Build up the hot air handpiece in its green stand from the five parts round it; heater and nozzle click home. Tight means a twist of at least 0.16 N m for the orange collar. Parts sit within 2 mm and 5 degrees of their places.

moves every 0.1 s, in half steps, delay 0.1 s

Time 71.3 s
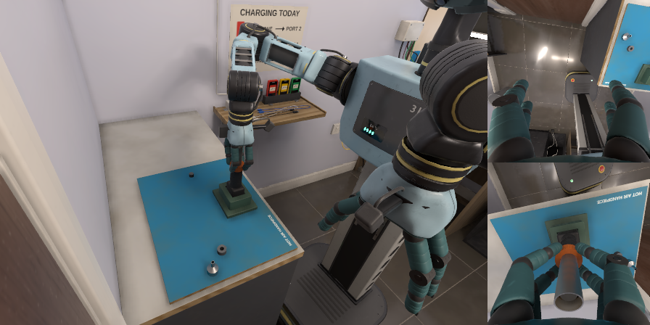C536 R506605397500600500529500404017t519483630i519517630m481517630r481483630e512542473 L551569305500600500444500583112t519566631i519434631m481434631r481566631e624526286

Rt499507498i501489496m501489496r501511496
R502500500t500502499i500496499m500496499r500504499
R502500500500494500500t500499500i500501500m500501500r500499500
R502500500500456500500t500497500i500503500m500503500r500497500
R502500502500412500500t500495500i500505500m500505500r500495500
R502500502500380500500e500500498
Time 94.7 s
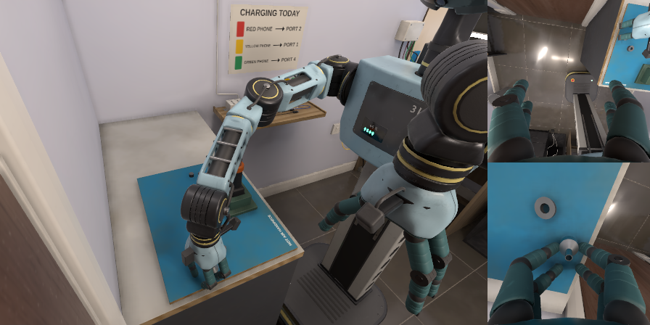C536 R492638335500600500570500428025t519480631i519521631m481517631r481484631e519562404 L551569305500600500444500583112t519566631i519434631m481434631r481566631e625526286

Rt500499500m500495500r500505500
Rm500495500r500505500
Rm500495500r500505500
Rm500495500r500505500
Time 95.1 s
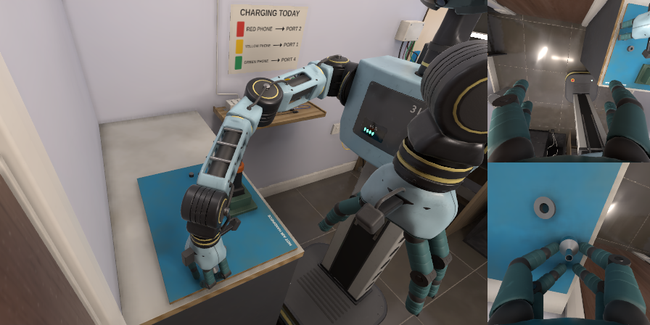C536 R492638335500600500570500428026t519479631i519521631m481512631r481489631e519562404 L551569305500600500444500583112t519566631i519434631m481434631r481566631e625526286

Rm500495500r500505500
Rm500495500
Rt500505499i500492498m500493497r500507497
Rt500516494i500476490m500478487r500522487
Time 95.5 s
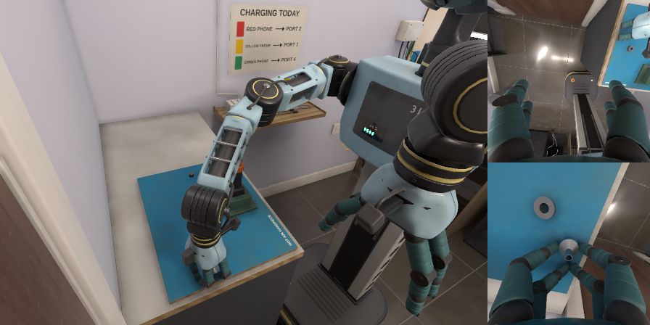C536 R492638335500600500570500428026t519479631i519521631m481508632r481494632e519562404 L551569305500600500444500583112t519566631i519434631m481434631r481566631e625526286

Rt500524489i500464480m500467476r500533475
Rt500526487i500462477m500465473r500535472
hold
R502498504t500524489
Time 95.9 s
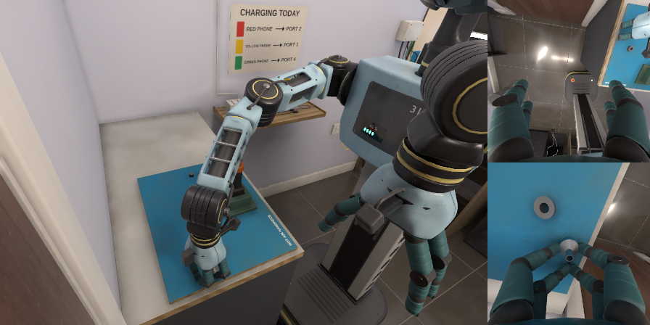C536 R492638335500600500570500428020t519483629i519518630m481505630r481496630e519562404 L551569305500600500444500583112t519566631i519434631m481434631r481566631e625526286

R503498506
hold
hold
hold
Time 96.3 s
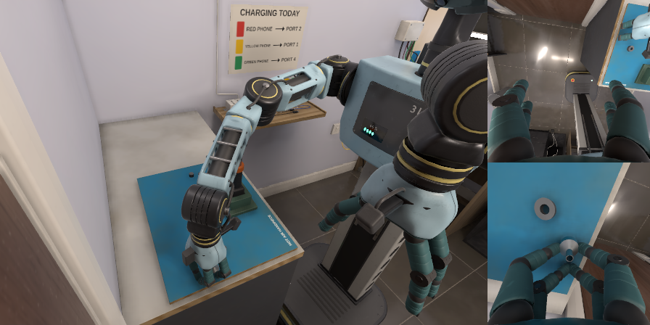C536 R492638335499600500570500428020t519483630i519518630m481505630r481496630e518561404 L551569305500600500444500583112t519566631i519434631m481434631r481566631e625526286

R502486504
R503474506
R506456521502500500500
R509442541504500502500
R515428565504500504500
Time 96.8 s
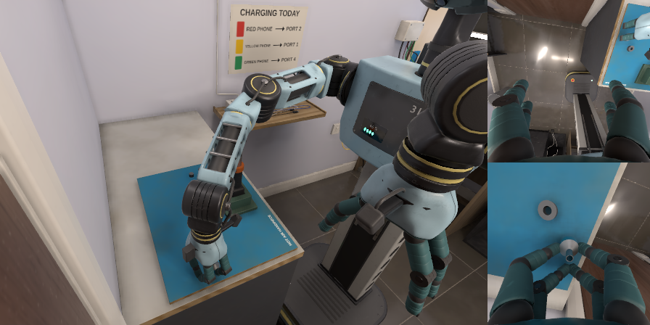C536 R492635336499600500569501428020t519483630i519518630m481505630r481496630e517559406 L551569305500600500444500583112t519566631i519434631m481434631r481566631e625526286

R519418582505500506500
R520412592507500505500
R521410594506500503500
R521412594508500503500e489436584
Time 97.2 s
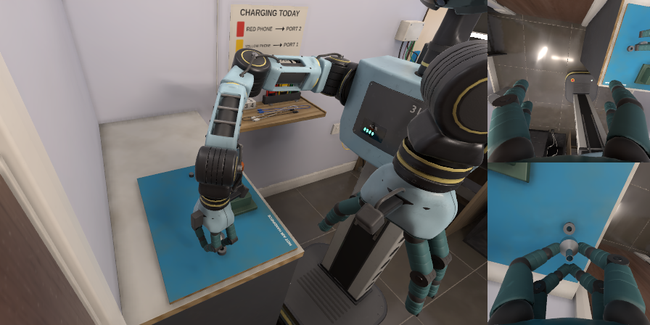C536 R494621348496600502569505428020t519483630i519518630m481505630r481496630e510547420 L551569305500600500444500583112t519566631i519434631m481434631r481566631e625526286

R523412594508500503500
R523412594508500503500
R523412594508500503500
R521412594508500503500
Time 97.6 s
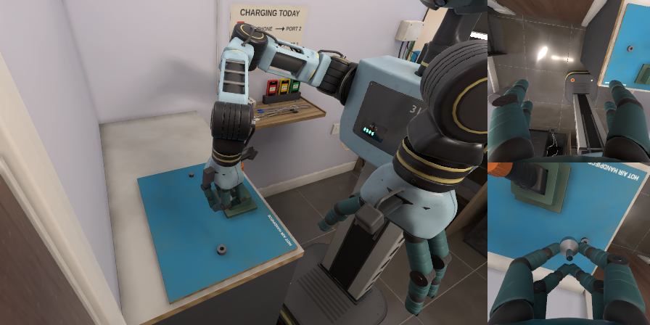C536 R498606364492600505569509429020t519483630i519518630m481505630r481496630e508537437 L551569305500600500444500583112t519566631i519434631m481434631r481566631e625526286

R520414592508502503500
R519422582508502503500
R518434568508500503500
R513452549508500503500
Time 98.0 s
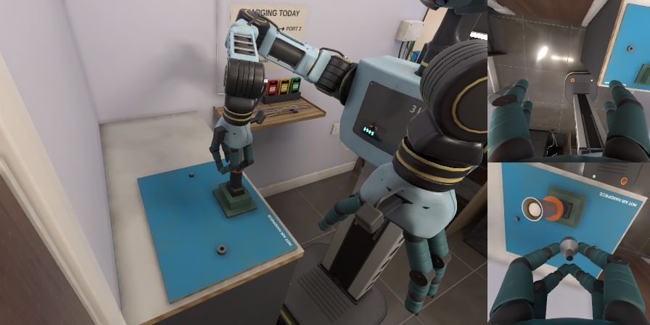C536 R500591380489599509569513429020t519483630i519518630m481505630r481496630e510531452 L551569305500600500444500583112t519566631i519434631m481434631r481566631e625526286

R510468533
R504482518
hold
R502498502502500500500
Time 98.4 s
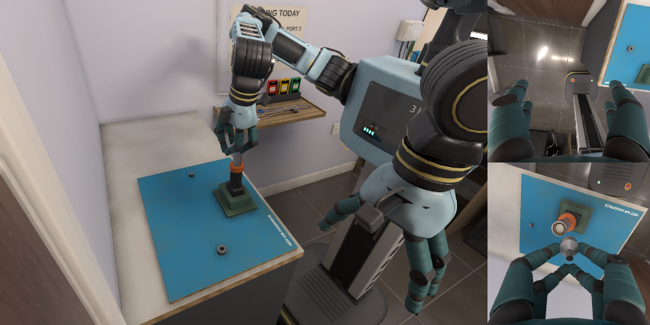C536 R502585387488599511569517429020t519483630i519518630m481505630r481496630e511529457 L551569305500600500444500583112t519566631i519434631m481434631r481566631e624526286

hold
R502500502
hold
hold
hold
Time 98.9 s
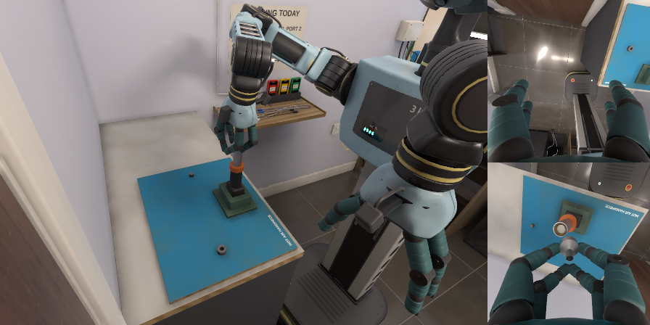C536 R502584387488599512569517429020t519483630i519518630m481505630r481496630e511529457 L551569305500600500444500583112t519566631i519434631m481434631r481566631e624526286

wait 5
R504500514498500498500
R507502527496500496500
R508504535
R508506533
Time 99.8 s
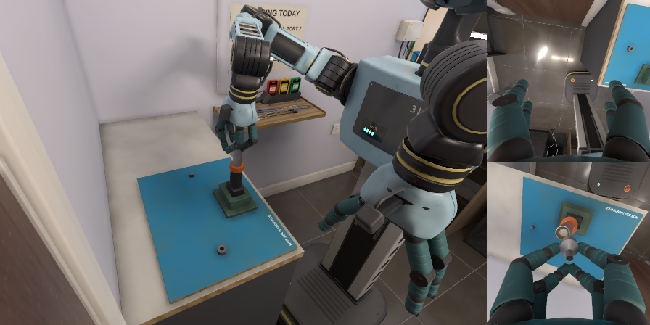C536 R502585390489599511569515429020t519483630i519518630m481505630r481496630e511530459 L551569305500600500444500583112t519566631i519434631m481434631r481566631e625526286

R506510521500500498500
R503510510t500523489i500462476
R502510504
hold
